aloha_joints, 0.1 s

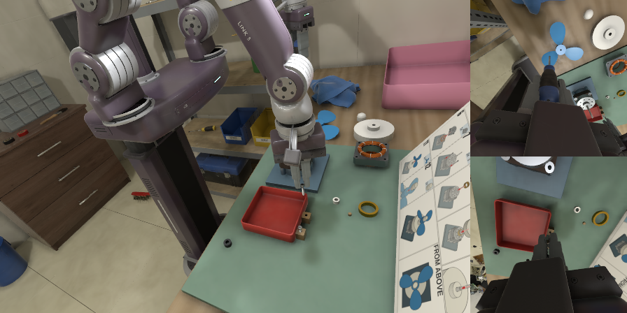R joints -4 37 24 96 2 24 -111, 451 -159 117, -1 1 -100, 92 39 0, 8. L joints 11 -3 35 111 0 37 40, 352 242 257, 0 0 -100, 77 -63 0, 29. Torso joints 800. Base. Camera 584 -545 497, -49 66 -57, 87 43 -24
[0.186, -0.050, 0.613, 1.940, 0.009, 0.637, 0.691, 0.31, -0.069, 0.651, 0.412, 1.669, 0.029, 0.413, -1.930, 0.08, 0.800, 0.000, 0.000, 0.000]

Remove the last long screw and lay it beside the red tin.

[0.186, -0.051, 0.613, 1.941, 0.008, 0.638, 0.691, 0.00, -0.035, 0.727, 0.426, 1.615, 0.008, 0.369, -1.920, 0.00, 0.800, 0.000, 0.000, 0.000]
